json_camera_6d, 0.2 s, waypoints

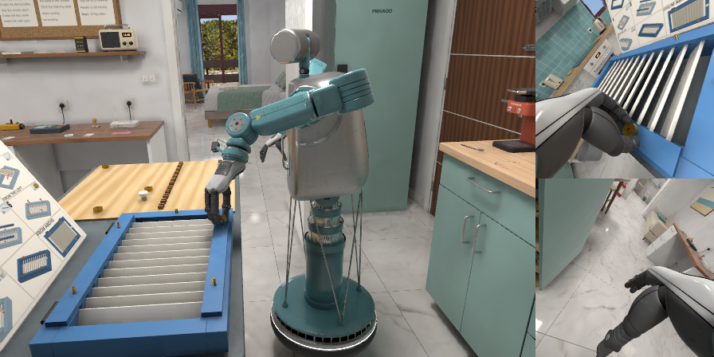R 32 -98 1931, 10 94 32, -99 5 16, 96, tips 15 -12 123, 21 106 124, 4 106 125. L -115 93 930, 3 94 33, 42 -31 86, 22, tips 16 -26 124, 21 -65 126, 4 -61 125. Base. Camera 1340, -2 -94 -33
{"right": {"position": [0.032, -0.098, 1.931], "rotation": [-0.139, 0.329, -0.934, -0.985, 0.050, 0.164], "gripper": 0.096, "thumb": [0.015, -0.012, 0.123], "index": [0.021, 0.106, 0.124], "middle": [0.004, 0.106, 0.125]}, "left": {"position": [-0.115, 0.093, 0.930], "rotation": [-0.909, -0.112, 0.401, 0.415, -0.309, 0.856], "gripper": 0.022, "thumb": [0.016, -0.026, 0.124], "index": [0.021, -0.065, 0.126], "middle": [0.004, -0.061, 0.125]}, "base": [0.000, 0.000, 0.000]}

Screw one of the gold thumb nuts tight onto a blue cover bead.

{"right": {"position": [0.032, -0.098, 1.931], "rotation": [-0.139, 0.329, -0.934, -0.985, 0.050, 0.164], "gripper": 0.096, "thumb": [0.015, -0.012, 0.123], "index": [0.021, 0.106, 0.124], "middle": [0.004, 0.106, 0.125]}, "left": {"position": [-0.115, 0.093, 0.931], "rotation": [-0.642, -0.240, 0.728, 0.766, -0.234, 0.599], "gripper": 0.004, "thumb": [0.017, -0.043, 0.119], "index": [0.021, -0.053, 0.122], "middle": [0.004, -0.059, 0.123]}, "base": [0.000, 0.000, 0.000]}
